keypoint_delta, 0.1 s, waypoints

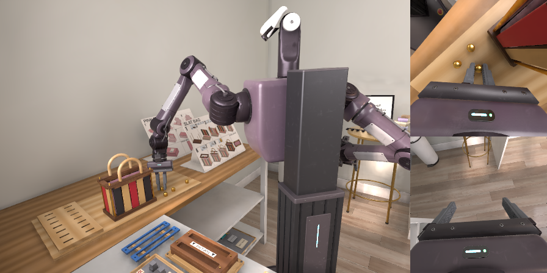R 710 548 1198, 48 73 49, 71 0 -70, 110. L -226 513 992, 1 97 -24, -100 0 -4, 17. Base. Camera 542, -2 27 96, 100 6 0

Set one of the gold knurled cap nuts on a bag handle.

R500500499499499501500500501 L498450499517499501483499500 B501501500
